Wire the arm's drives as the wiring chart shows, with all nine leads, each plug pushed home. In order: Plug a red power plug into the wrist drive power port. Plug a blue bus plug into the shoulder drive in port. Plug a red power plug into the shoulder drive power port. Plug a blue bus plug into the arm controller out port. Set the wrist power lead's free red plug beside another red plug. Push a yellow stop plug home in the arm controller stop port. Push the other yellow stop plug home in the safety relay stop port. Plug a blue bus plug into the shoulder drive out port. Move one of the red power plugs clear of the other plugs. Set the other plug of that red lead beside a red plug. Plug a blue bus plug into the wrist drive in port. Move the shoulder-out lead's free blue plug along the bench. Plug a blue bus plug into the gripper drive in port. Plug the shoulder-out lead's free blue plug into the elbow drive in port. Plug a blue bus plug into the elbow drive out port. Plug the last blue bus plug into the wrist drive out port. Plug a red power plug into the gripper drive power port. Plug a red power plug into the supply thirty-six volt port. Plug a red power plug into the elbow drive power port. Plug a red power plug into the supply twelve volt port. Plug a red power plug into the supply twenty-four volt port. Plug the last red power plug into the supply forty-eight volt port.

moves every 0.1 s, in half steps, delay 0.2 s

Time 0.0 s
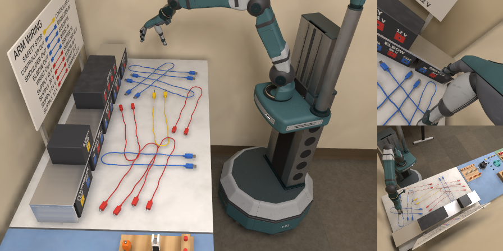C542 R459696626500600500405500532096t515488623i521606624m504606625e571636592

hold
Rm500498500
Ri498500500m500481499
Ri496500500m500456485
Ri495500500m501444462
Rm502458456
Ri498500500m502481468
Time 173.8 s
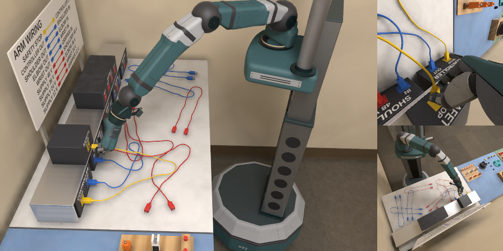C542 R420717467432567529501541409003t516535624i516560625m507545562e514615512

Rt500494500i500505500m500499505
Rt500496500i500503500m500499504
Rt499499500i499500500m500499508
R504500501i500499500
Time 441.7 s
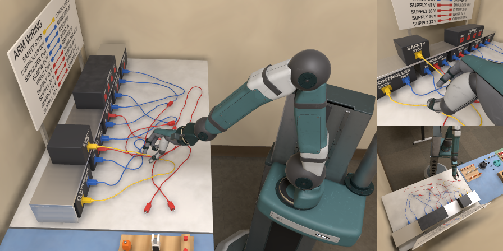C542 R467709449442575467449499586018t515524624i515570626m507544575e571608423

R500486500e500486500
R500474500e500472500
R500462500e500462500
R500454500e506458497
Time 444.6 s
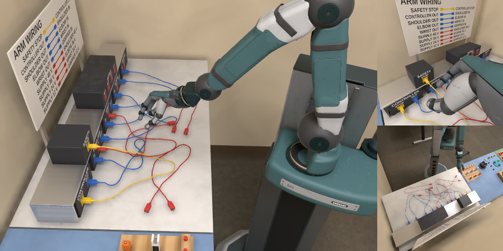C542 R467669446443575466447499585018t515524624i515570626m507544575e572568423

R500500498500500500500 B500500567
B500500571
B500500570
B500500566
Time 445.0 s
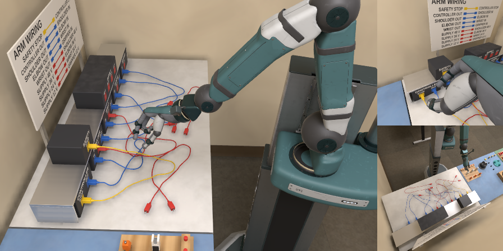C542 R466669423450575456433499574018t515524624i515570626m507544575e573568419

B500500558
B500500545
B500500530
B500500513
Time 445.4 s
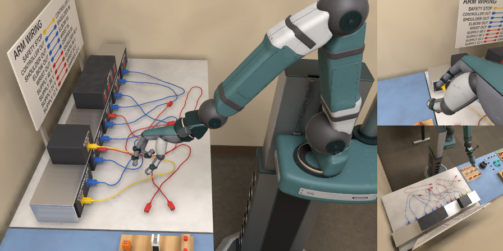C542 R470669399459575448420499561018t515524624i515570626m507544575e576568415

R499500502 B496500503
B488500499
B478500499
B469500499
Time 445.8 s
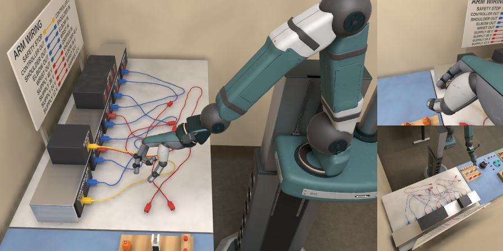C542 R472670395461575447418499558018t515524624i515570626m507544575e577568415

R499498502 B461500500
B453500500
B446500500
B440500500
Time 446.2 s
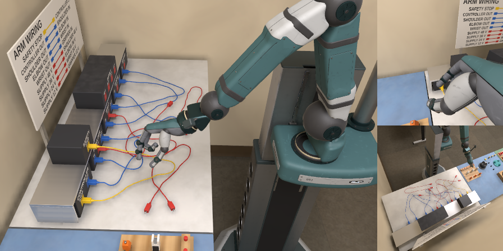C542 R472669410461575446418499558018t515524624i515570626m507544575e577568427

B435500501
B432500501
B430500501
B430500501
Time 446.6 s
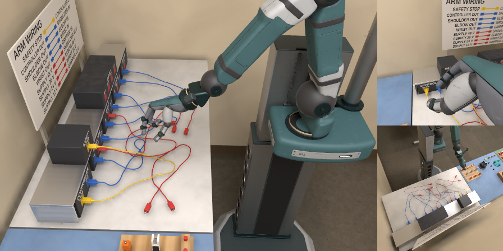C542 R473669436461575446418499557018t515524624i515570626m507544575e578568452

B430500501
B432500501
B435500501
B439500501
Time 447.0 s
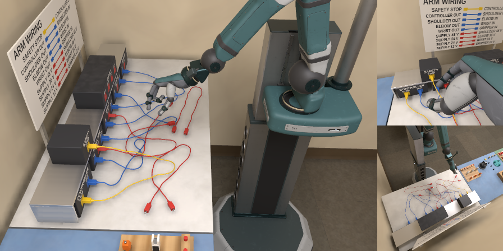C542 R474669465461575446418499557018t515524624i515570626m507544575e579568482

B445500501
B452500501
B460500501
B468500500
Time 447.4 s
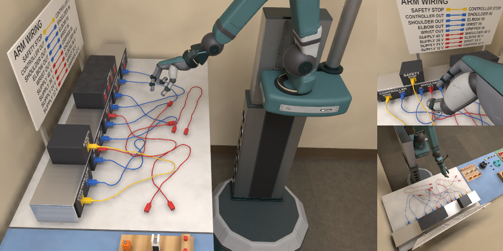C542 R475669490461575446418499557018t515524624i515570626m507544575e580568508

B476500500
B486500500
B495500499
B499500495
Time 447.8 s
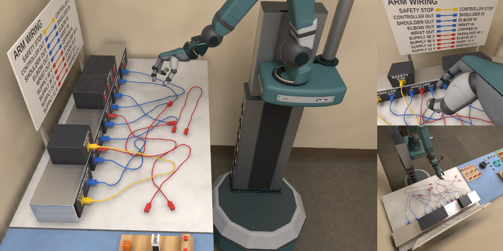C542 R476669503461575446418499557018t515524624i515570626m507544575e581568523

B500500487
B499500478
R501500504 B498500470
B496500462
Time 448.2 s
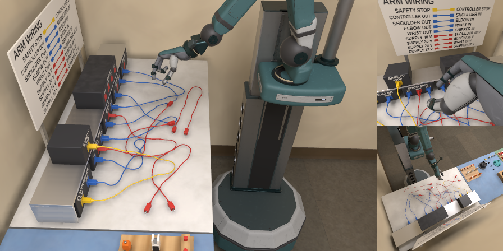C542 R475669506460575447419499559018t515524624i515570626m507544575e581568524

B496500454
B496500448
B495500442
R498500500 B494500436
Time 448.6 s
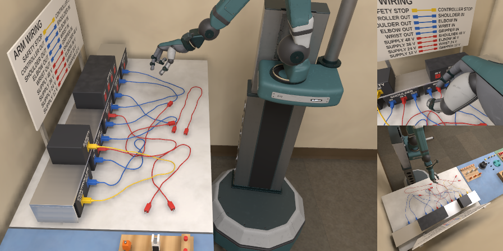C542 R472669523454575452427499568018t515524624i515570626m507544575e579568528

B494500430
R500500502 B494500425
B493500421
B493500419
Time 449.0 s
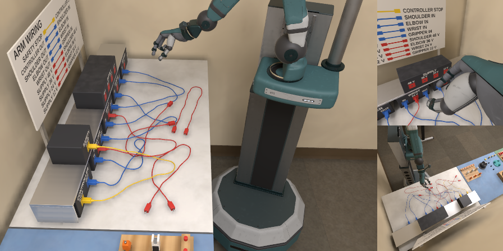C542 R471669551446575462442499581018t515524624i515570626m507544575e577568534

B493500417
R500500502 B493500415
B492500414
B492500415
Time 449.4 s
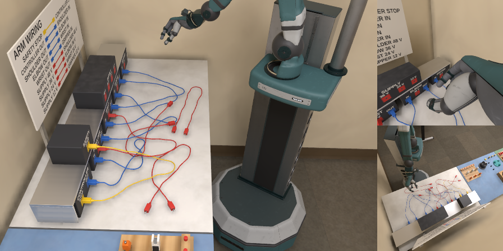C542 R477669584438575476463499593018t515524624i515570626m507544575e577568542

B493500417
R502500499500500500500 B493500418
B493500421
B493500424
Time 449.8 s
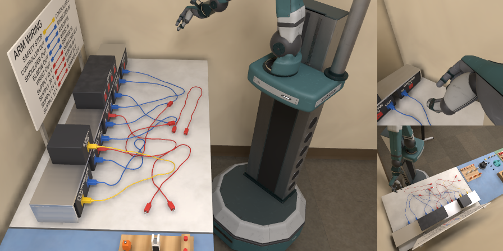C542 R492669615434575492487499599018t515524624i515570626m507544575e578568550

B494500429
B494500435
B495500441
R500498500 B495500447
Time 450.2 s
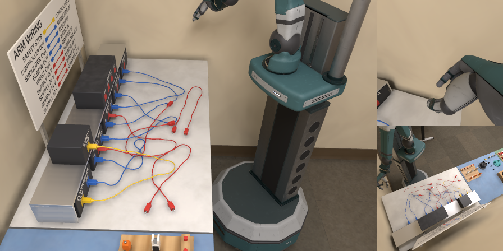C542 R511669639434575507508499600018t515524624i515570626m507544575e581568557

B496500455
B497500463
R500500500 B497500471
B498500479
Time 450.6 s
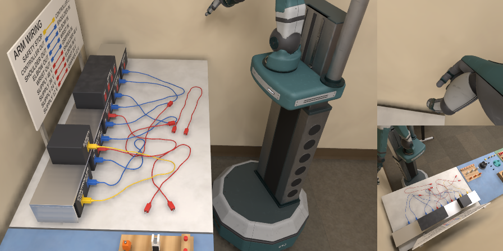C542 R527669653436575516523499597018t515524624i515570626m507544575e584568562

R500500500 B499500487
R498500499
hold
hold
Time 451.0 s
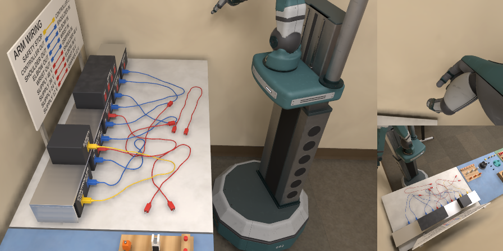C542 R533669657437575520528499596018t515524624i515570626m507544575e586568563

B500500500
E509500
E532500
E565500
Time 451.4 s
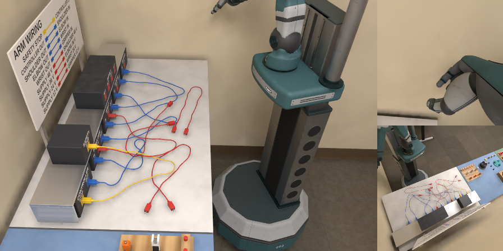C542 R533669657437575520528499596018t515524624i515570626m507544575e586568564

E598500
E624500
E638500
E638500
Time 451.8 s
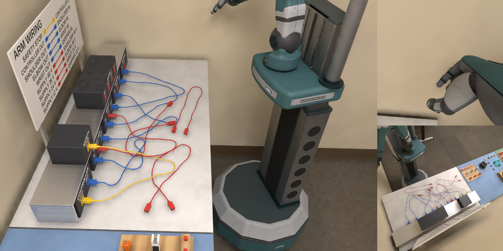C542 R533669657437575520528499596018t515524624i515570626m507544575e586568564

E624500
E596500
E560500
hold
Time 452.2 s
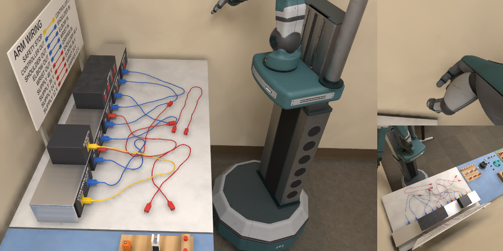C542 R533669657437575520528499596018t515524624i515570626m507544575e586568564

hold
hold
hold
hold
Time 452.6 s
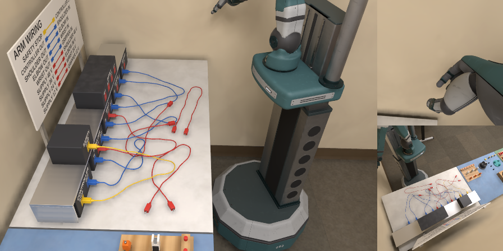C542 R533669657437575520528499596018t515524624i515570626m507544575e586568564

hold
R470512496500494500500
R439524490500486500500
R415536486500480498500
R405538484500478498500
R401540477498478500500
